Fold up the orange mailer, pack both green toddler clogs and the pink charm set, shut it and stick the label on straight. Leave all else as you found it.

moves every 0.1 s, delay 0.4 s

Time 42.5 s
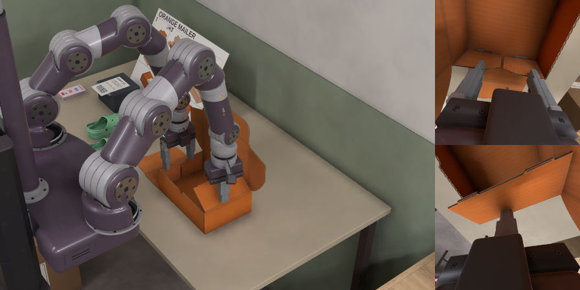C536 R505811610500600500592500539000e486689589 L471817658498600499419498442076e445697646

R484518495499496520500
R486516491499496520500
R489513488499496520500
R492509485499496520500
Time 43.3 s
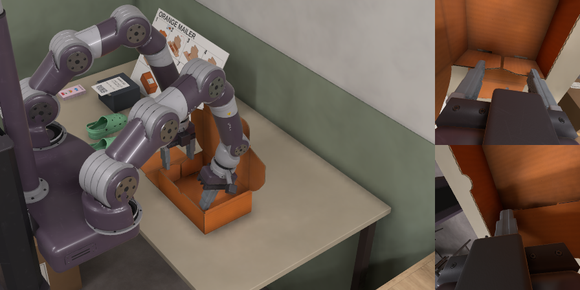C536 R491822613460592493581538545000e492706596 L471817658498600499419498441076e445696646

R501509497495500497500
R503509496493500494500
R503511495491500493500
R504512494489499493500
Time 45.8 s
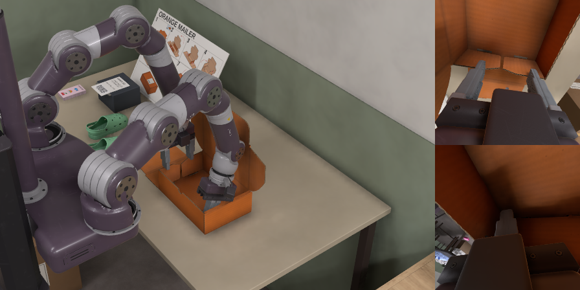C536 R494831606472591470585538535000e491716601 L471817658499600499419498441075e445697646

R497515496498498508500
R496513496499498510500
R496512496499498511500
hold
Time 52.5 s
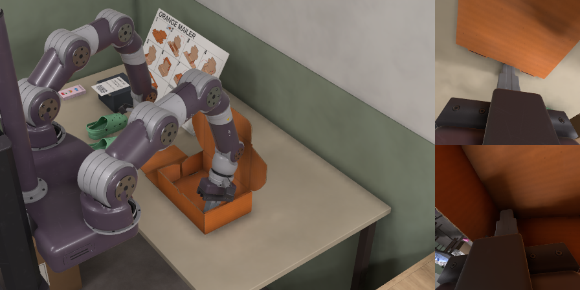C536 R494831606473592471586537535000e491716601 L445834693500600504434503425000e431711673

L506486492485500490500
L508488490483500489500
L510491488484500489500
L512495485486501491500
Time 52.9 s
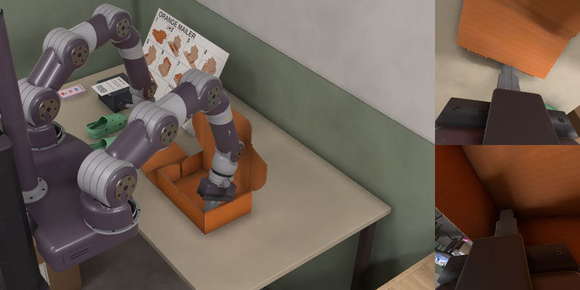C536 R494831606473592471586537535000e491716601 L446830692503600499434502425000e429707673

L513499484489501493500
L510501489494500496500
L505501495
hold
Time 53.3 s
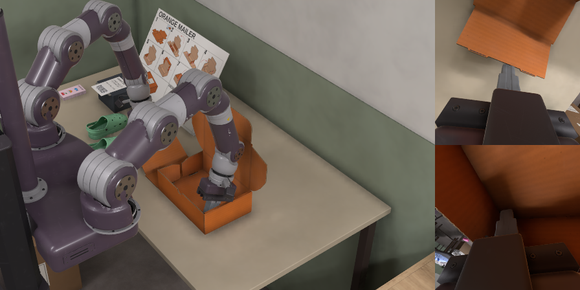C536 R494831606473592471586537535000e491716601 L448824689518596478434495425000e423706676

hold
hold
L506505493498500500500
L510509487496500499500
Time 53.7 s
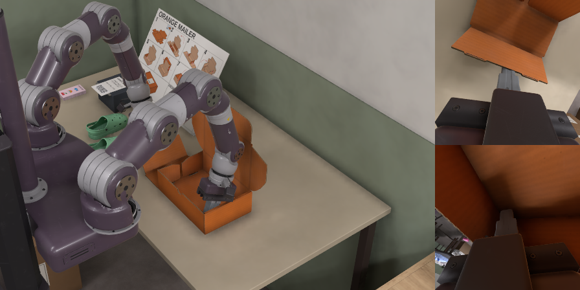C536 R494831606473592471586537535000e491716601 L451824685524592469433493426000e422708677

L511511486497500499500
L509509488
L509501488500500501500
L511493486502500503500
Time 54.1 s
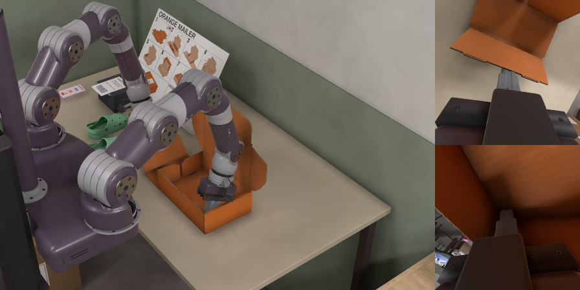C536 R494831606473592471586537535000e491716601 L452824684525591468433492426000e423709677

L512485485507501506500
L513478486511500508500
L515477482513500510500
L517478478514500511500
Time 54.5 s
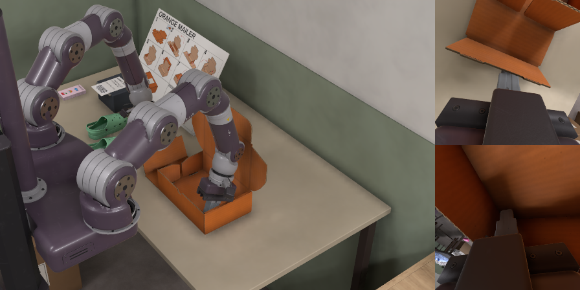C536 R494831606472592471586537535000e491717601 L454825680525591466433491426000e425710676

L521481473515500511500
L524485471513500510500
L526491468509500507500
L527498467506500504500
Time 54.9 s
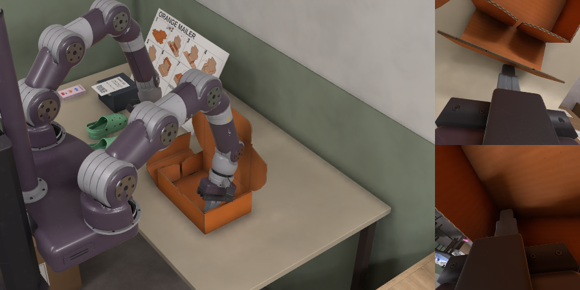C536 R494831606473592471586537535000e491716601 L459817674515597479434494425000e431699665

L527505467
L523510470499500501500
L512515476493501503500
L501518482486502506500
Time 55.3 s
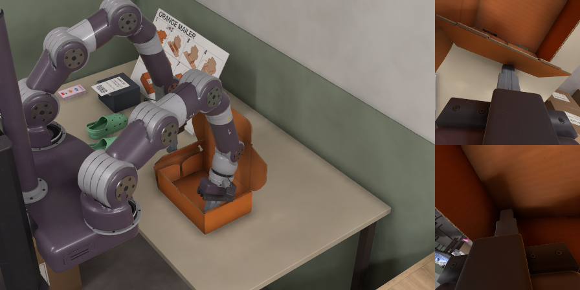C536 R494831606473592471586537535000e491716601 L467811662501600498434499425000e441691648

L494519485482503508500
L491519487481503508500
L488516491482504507500
L486513494482504507500
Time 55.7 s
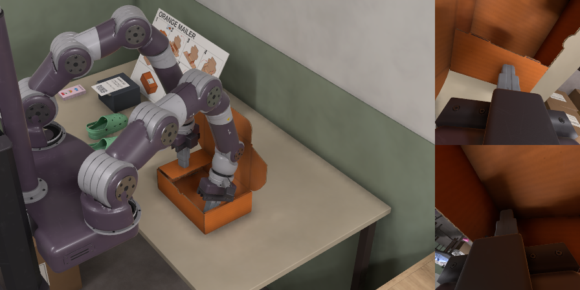C536 R494831606473592471586537535000e491716601 L476814649498600497434496425000e448695640

L484510498482505508500
L481507500483505508500
L487506502490503504500
L494507503496501502500
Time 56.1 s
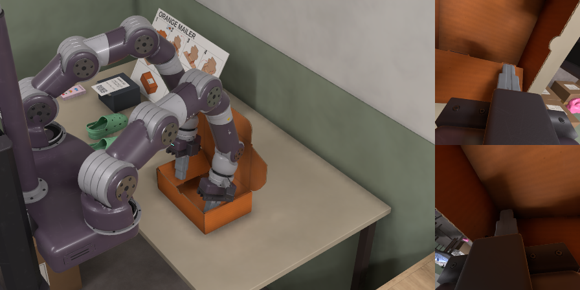C536 R494831606473592471586537535000e491716601 L472821644486595473432471432000e451705646

L497508503501500502500
L499509504504500503500
L498510505507500505500
L497511506510500508500
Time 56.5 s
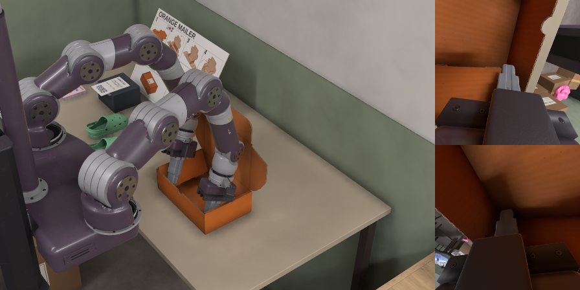C536 R494831606473592471586537535000e491716601 L466824643476586455432452445000e451714653

L497512506511500509500
L496513506510500509500
L495512507509501509500
L495512506508501509500
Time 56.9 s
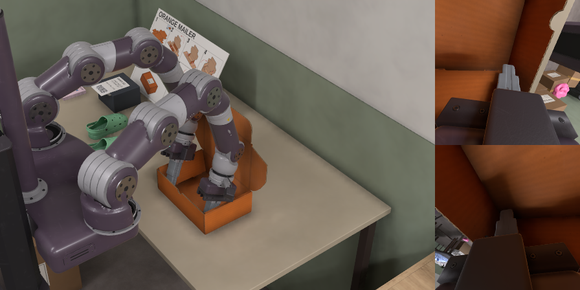C536 R494831606473592471586537536000e491716601 L465827644473587459434452442000e452716653

L496512505505501508500
L496511503501500506500
L497511502499500505500
L496512503499501505500
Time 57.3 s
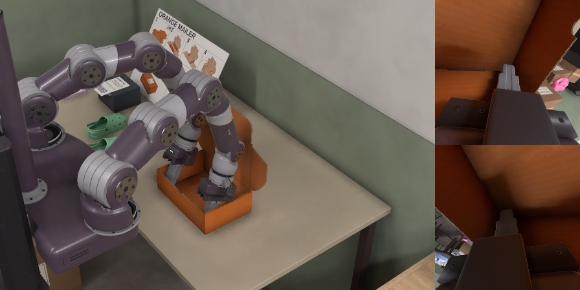C536 R494831606473592471586537536000e491717601 L464829647464590475439457433000e455717648

L496514503
L496515502
L497514501495502503500
L497514501493502503500
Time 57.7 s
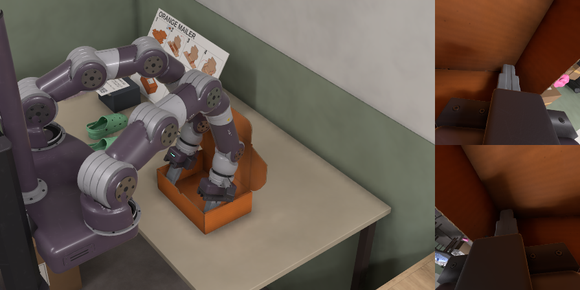C536 R494831606473592471586537536000e491717601 L464831648460590482442460429000e457719646

L497513500492502503500
L497512500492502503500
hold
hold
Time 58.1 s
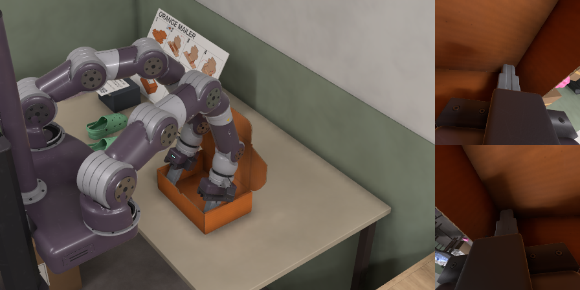C536 R494831606473592471586537536000e491717601 L464831648461590483442461428000e457719646

R497499499499500511500 L498499498490501504500
R498484503502500512500 L502485497488501502500
R502467511505505505500 L509468497493499498500
R504454515507512495500 L512456499500495495500
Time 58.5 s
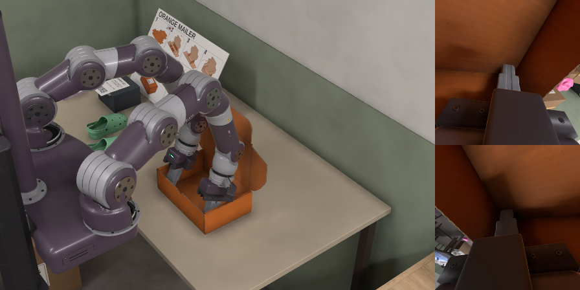C536 R494831606473592471586537536000e491717601 L464832648464592483440463429000e456718646

R504448509506520491500 L503453504504490494500
R508447502504526491500 L490458513504486496500
R515450495503529491500 L477476524504484498500
R521452491503530491500 L468493533504485498500
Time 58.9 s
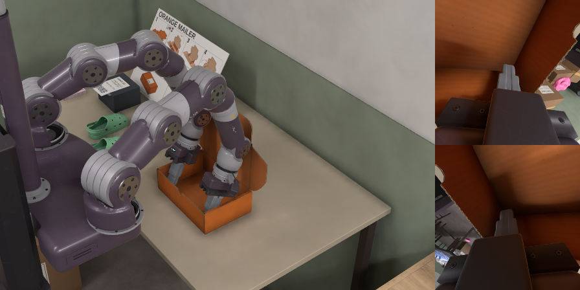C536 R495825609467591475584540535000e492711598 L467826648466591476439459432000e454712647

R524452488503530491500 L463501538504486498500
R524452487502529491500 L461502538504486498500
R523452486502529491500 L462501538504486498500
R524451485503530490500 L462500540505486498500
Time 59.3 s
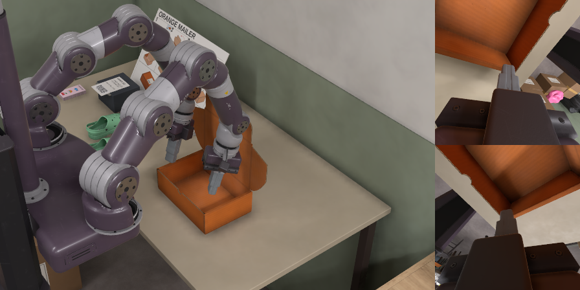C536 R499803610476597492597525506000e487689588 L464809653477595477450469419000e445696648

R524452485503530490500 L463500541505487498500
R524453484502529490500 L464501540505487498500
R525451484502529490500 L464501542505486498500
R524454485502527491500 L464500542505486498500
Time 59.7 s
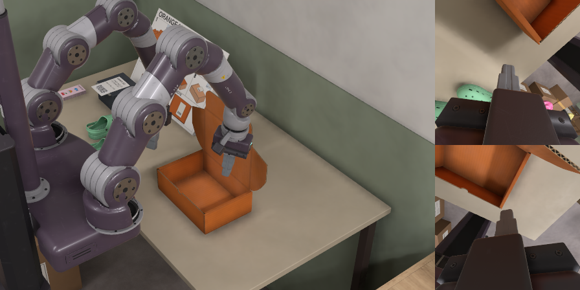C536 R509783605489599505593512465000e480673573 L449809669485596478467474409000e433692660

R515471490501518494500 L464500541505486498500
L464500541505487498500
R501499499 L464500541505487498500
R500500499500500500500 L465500541505486498500
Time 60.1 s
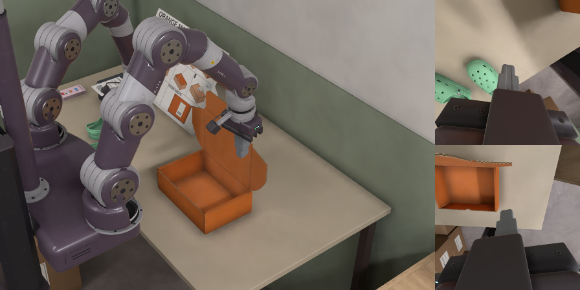C536 R519762599507599511571502429000e470663561 L434809686493598482485481403000e420691670

L464500541505486498500
L464499541506486498500
L463499541506486498500
L463499541505486498500
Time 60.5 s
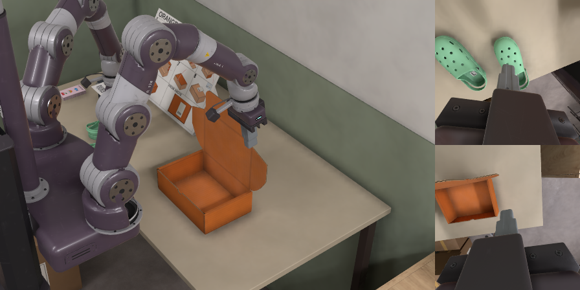C536 R523755597514599510559500419000e467661558 L419809703500599487504487401000e407692678

L464499542505486498500
L464500542505486498500
L464499541505486498500
L463499541505486498500
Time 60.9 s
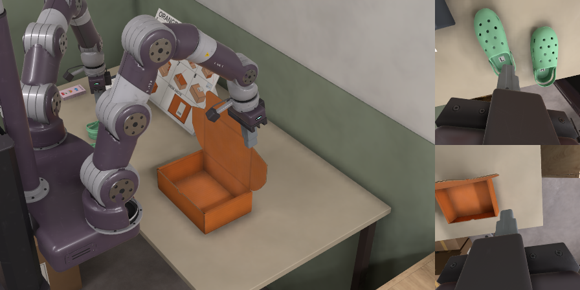C536 R523755597514599510559500419000e467661558 L404809721506600494525492403000e395696683

R500500498 L463499541506486498500
L466499539505487498500
L478499524504492499500
L492499508
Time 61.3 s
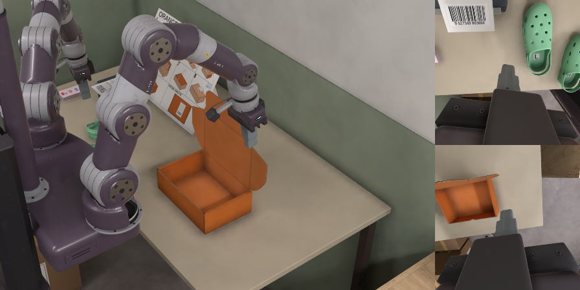C536 R523755597514599510559500419000e467661558 L389809738510599501544496410000e384703688

hold
hold
hold
hold
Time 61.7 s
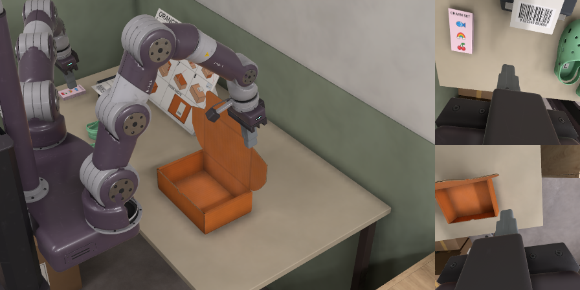C536 R523755597514599510559500419000e467661558 L376809753513599508558499419000e376712692

L498499499
L497498499
hold
hold
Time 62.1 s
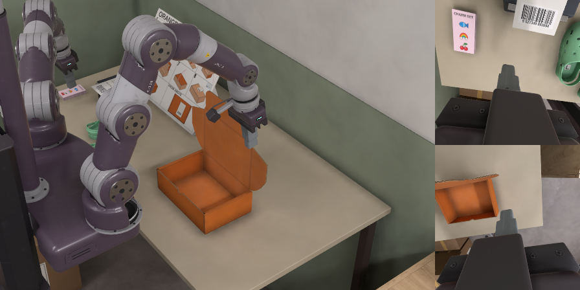C536 R523755597514599510559500419000e467661558 L376809753512599509558500419000e376712692

hold
B500501500
B503509500
B507523499
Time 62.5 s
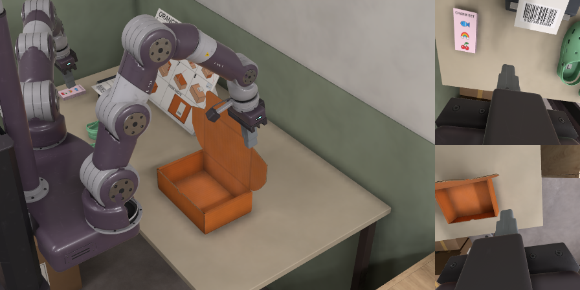C536 R523755597514599510559500419000e467661558 L375809754512599509558500419000e375712692

B510537499
L498504504499500499500 B513546499
B514549499
B513546499
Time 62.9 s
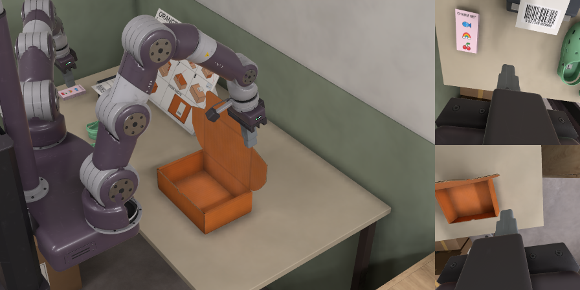C536 R523755598514598511559500419000e466661559 L375808755512599510558501419000e375712693

B510535499
L501494494 B506520500
hold
hold
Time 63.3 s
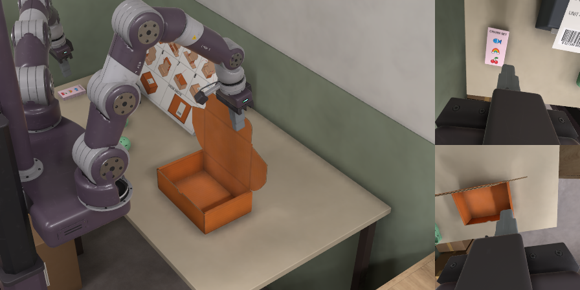C536 R515755618514599510558500419000e460661577 L367810775513599509558500419000e369712711

hold
hold
hold
hold
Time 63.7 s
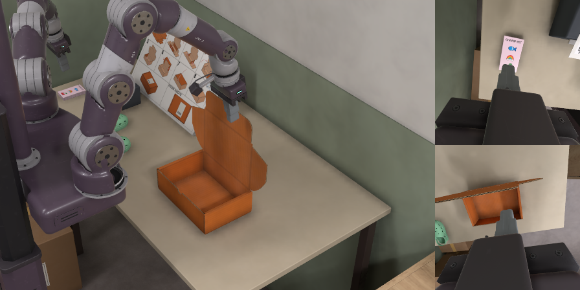C536 R512755624514599510558500419000e456661586 L365809782513599509558500419000e365711720

hold
hold
hold
hold
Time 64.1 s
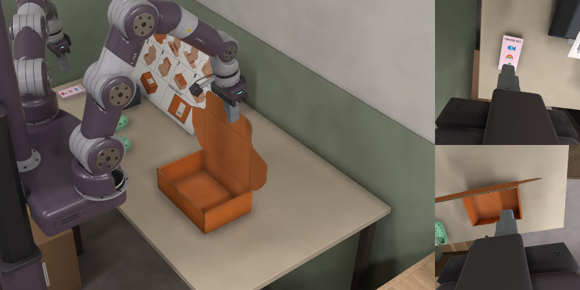C536 R512755625514599510558500419000e456661586 L365809782513599509558500419000e365712720

L503512500500500500540
L506524499500500500540
L507529499500500500540
L507528499500500500540
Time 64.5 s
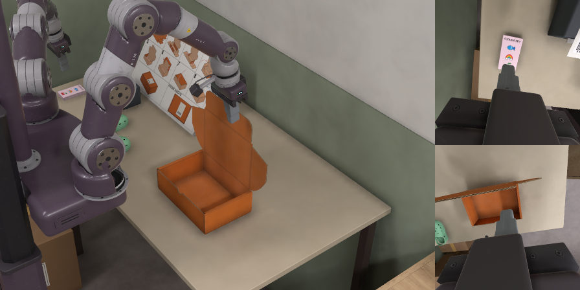C536 R512755624514599510558500419000e456661586 L365809782513599509558500419000e365712720

L504525499501500500538
L501521499
L500520498
L500519499
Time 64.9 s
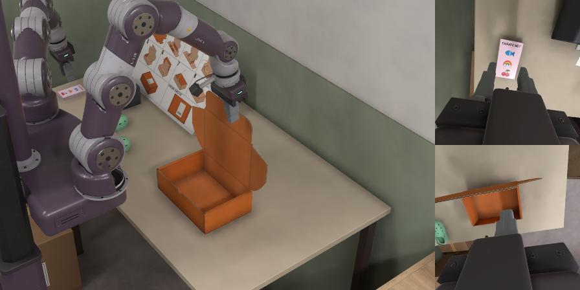C536 R512755624514599510558500419000e456661586 L367819782513599508558499419055e366718722

L500515499
L500509499
L500504498
hold
